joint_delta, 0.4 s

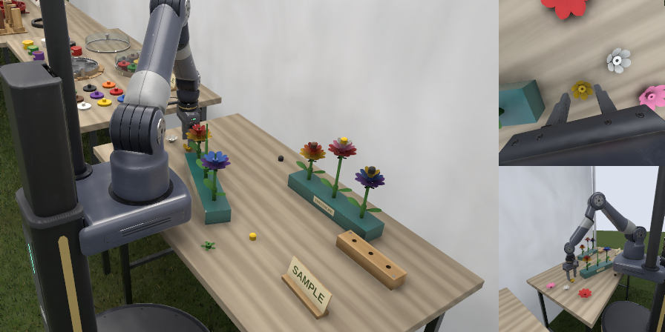R joints -47 58 83 0 39 56, 391 356 44, 0 1 -100, 16 99 1, 48. Torso joints 550. Base. Camera -359 -1013 876, 52 69 -51, 82 -57 6

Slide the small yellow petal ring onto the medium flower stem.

R502524490500487513500 B500500500
